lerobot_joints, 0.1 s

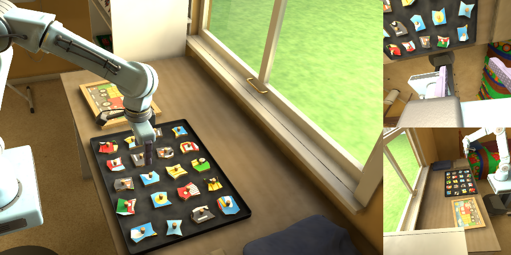R joints 22 16 -4 100 -20 75 -48, 471 -196 1059, 0 0 -100, 0 -100 0, 72. Torso joints 468. Base. Camera 255 -912 1689, 37 70 -61, 91 -41 7
{"j1.pos": 22.0, "j2.pos": 15.8, "j3.pos": -4.3, "j4.pos": 100.5, "j5.pos": -19.7, "j6.pos": 75.1, "j7.pos": -47.8, "grip.pos": 100, "t1.pos": 468.5, "forward.pos": 0.0, "left.pos": 0.0, "turn_left.pos": 0.0}

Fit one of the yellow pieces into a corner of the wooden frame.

{"j1.pos": 21.7, "j2.pos": 16.5, "j3.pos": -4.2, "j4.pos": 100.8, "j5.pos": -19.3, "j6.pos": 73.9, "j7.pos": -47.0, "grip.pos": 44, "t1.pos": 468.4, "forward.pos": 0.0, "left.pos": 0.0, "turn_left.pos": 0.0}
